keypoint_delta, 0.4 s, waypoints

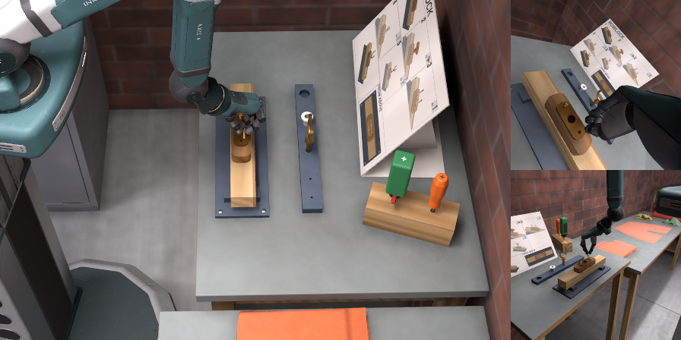R -23 1458 1126, 0 100 0, 94 0 34, 0, tips 15 39 125, 24 52 126, 6 57 125. Camera 1603, 0 82 57, 100 0 0

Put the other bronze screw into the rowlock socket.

R494514501503500501495500498t500502499i500498499m500499500
